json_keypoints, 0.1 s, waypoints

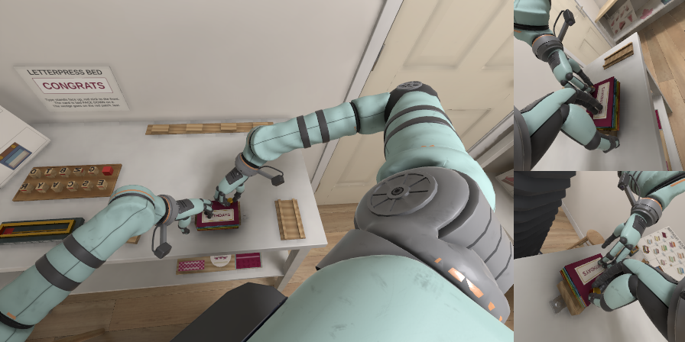R 365 -226 864, 0 -2 -100, 27 96 -2, 8, tips 13 31 103, 18 51 105, 4 53 105. L 367 -120 862, 1 -2 -100, -7 100 -2, 53, tips 13 -7 104, 18 -72 105, 3 -72 105. Base. Head -40 49. Camera 90 -50 1414, 45 -42 -79, -64 -77 5
{"right": {"points": [365.4, -223.3, 984.2, 361.2, -239.6, 864.5, 368.8, -212.3, 863.9], "thumb": [12.7, 31.3, 103.4], "index": [17.6, 51.5, 104.7], "middle": [3.6, 53.1, 104.8]}, "left": {"points": [366.2, -118.1, 982.4, 364.3, -84.0, 861.7, 369.5, -156.7, 863.1], "thumb": [12.8, -6.6, 104.4], "index": [17.7, -71.8, 105.2], "middle": [3.3, -72.4, 105.0]}, "base": [0.0, 0.0, 0.000], "head": [-0.698, 0.850]}

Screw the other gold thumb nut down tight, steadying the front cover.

{"right": {"points": [365.3, -222.5, 984.2, 358.4, -230.9, 864.3, 371.1, -215.4, 864.1], "thumb": [14.9, 49.8, 95.3], "index": [16.8, 38.7, 99.9], "middle": [3.8, 44.8, 101.7]}, "left": {"points": [367.7, -118.8, 976.2, 364.7, -81.3, 856.1, 370.1, -157.1, 856.3], "thumb": [12.9, -7.0, 104.4], "index": [17.0, -72.2, 105.8], "middle": [3.3, -78.2, 106.6]}, "base": [-0.3, -0.2, 0.000], "head": [-0.685, 0.852]}
